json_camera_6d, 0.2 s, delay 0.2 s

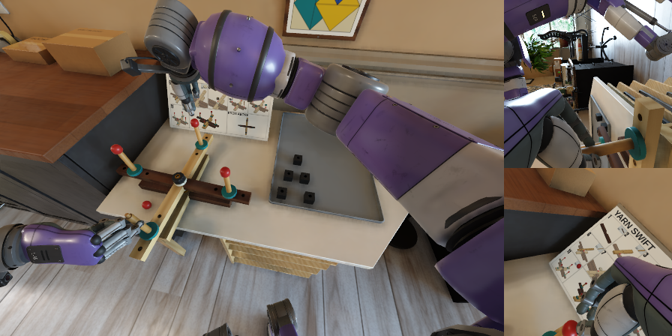R -171 -163 491, 0 61 79, -32 -75 58, 6, tips 15 37 124, 24 58 125, 6 57 125, -10 40 66. L -249 115 371, 41 -26 88, -90 -30 33, 3, tips 15 -34 124, 17 -58 126, 6 -45 62, -10 -43 56. Base. Head -18 53. Camera 500, 0 -61 -79
{"right": {"position": [-0.171, -0.163, 0.491], "rotation": [-0.947, 0.254, -0.194, -0.320, -0.751, 0.577], "gripper": 0.006, "thumb": [0.015, 0.037, 0.124], "index": [0.024, 0.058, 0.125], "middle": [0.006, 0.057, 0.125], "ring": [-0.010, 0.040, 0.066]}, "left": {"position": [-0.249, 0.115, 0.371], "rotation": [-0.177, 0.919, 0.351, -0.895, -0.298, 0.331], "gripper": 0.003, "thumb": [0.015, -0.034, 0.124], "index": [0.017, -0.058, 0.126], "middle": [0.006, -0.045, 0.062], "ring": [-0.010, -0.043, 0.056]}, "base": [0.000, 0.000, 0.000], "head": [-0.322, 0.917]}

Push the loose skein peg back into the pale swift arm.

{"right": {"position": [-0.171, -0.163, 0.492], "rotation": [-0.947, 0.254, -0.194, -0.320, -0.751, 0.577], "gripper": 0.006, "thumb": [0.015, 0.036, 0.124], "index": [0.024, 0.058, 0.125], "middle": [0.006, 0.057, 0.126], "ring": [-0.010, 0.040, 0.066]}, "left": {"position": [-0.248, 0.117, 0.374], "rotation": [-0.194, 0.915, 0.355, -0.897, -0.312, 0.314], "gripper": 0.000, "thumb": [0.017, -0.042, 0.122], "index": [0.017, -0.051, 0.124], "middle": [0.006, -0.045, 0.062], "ring": [-0.010, -0.043, 0.056]}, "base": [0.000, 0.000, 0.000], "head": [-0.322, 0.917]}
